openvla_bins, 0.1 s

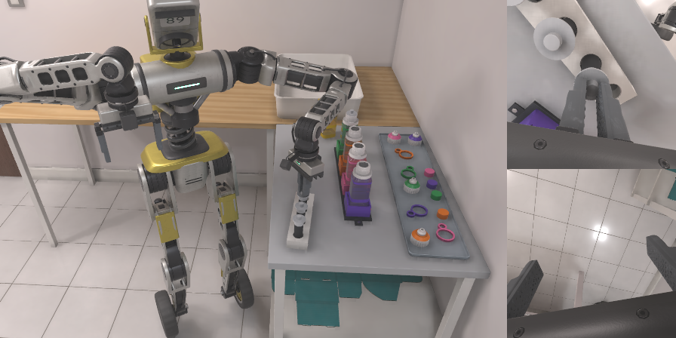R -280 -44 998, 2 81 58, 91 -25 32, 110. L 150 62 1279, 2 81 58, -50 -50 71, 12. Base. Camera 903, -2 -81 -58

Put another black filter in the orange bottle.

128 128 128 128 128 128 255 129 118 121 128 128 128 18 128 128 128
